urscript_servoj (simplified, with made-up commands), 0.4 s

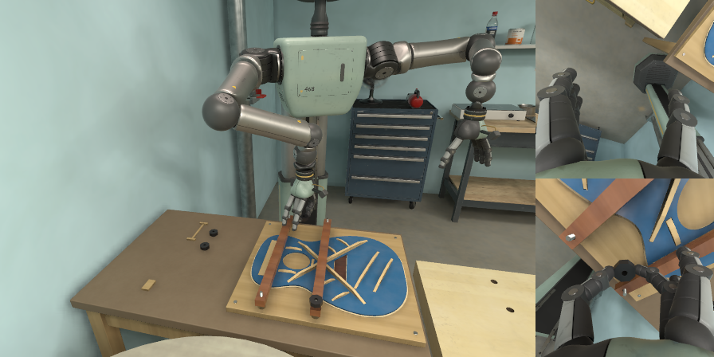R joints 76 28 -115 126 -71 -28 -120, 304 -115 98, 0 0 -100, 58 -82 0, 26, tips 0 -23 144, 23 78 145, 0 20 146, -23 77 145. L joints 133 81 -137 127 -84 3 -137, 371 415 275, -1 1 -100, 0 -100 -1, 126, tips 0 76 145, 23 -74 147, 0 -74 147, -23 -74 147. Torso joints 929. Base. Camera 1226 -391 670, -90 15 -41, 17 98 -3
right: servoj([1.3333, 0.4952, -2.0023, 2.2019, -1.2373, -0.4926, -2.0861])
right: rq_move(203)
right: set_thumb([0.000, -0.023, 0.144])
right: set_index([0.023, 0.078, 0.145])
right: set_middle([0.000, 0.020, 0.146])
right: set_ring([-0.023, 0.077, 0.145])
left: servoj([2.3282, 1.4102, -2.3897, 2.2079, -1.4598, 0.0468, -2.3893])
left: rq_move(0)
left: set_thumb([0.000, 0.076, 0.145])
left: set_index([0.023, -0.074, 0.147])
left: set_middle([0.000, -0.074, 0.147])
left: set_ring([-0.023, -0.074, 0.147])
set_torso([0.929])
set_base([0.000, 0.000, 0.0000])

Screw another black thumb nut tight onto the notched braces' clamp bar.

right: servoj([1.3733, 0.2653, -2.0319, 2.1175, -1.2193, -0.4305, -2.4745])
right: rq_move(234)
right: set_thumb([0.000, -0.009, 0.139])
right: set_index([0.023, 0.079, 0.145])
right: set_middle([0.000, -0.001, 0.138])
left: servoj([2.3259, 1.4101, -2.3909, 2.2076, -1.4568, 0.0448, -2.3895])
set_torso([0.930])
set_base([0.000, 0.000, 0.0003])
